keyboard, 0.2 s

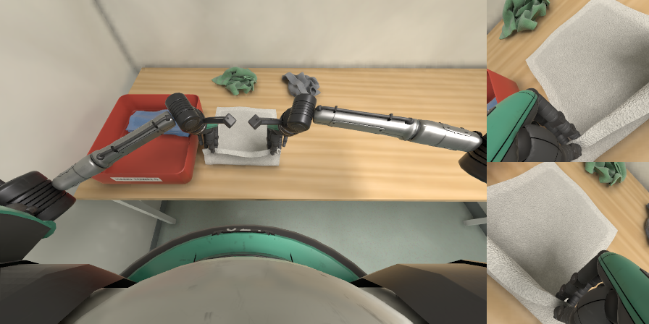R 100 474 321, 0 97 -25, -14 25 96, 3, tips 16 34 126, 22 51 126, 4 53 126, -13 47 122, -27 49 109. L -106 473 327, 0 97 -24, -14 -24 -96, 0, tips 15 -35 125, 22 -51 126, 4 -51 125, -12 -47 122, -28 -49 110. Base. Head 0 57. Camera 1354, 0 87 49, 100 0 0

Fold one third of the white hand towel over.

R> d2 f5 w22 k3 x3 L> d2 f5 w22 k3 x1
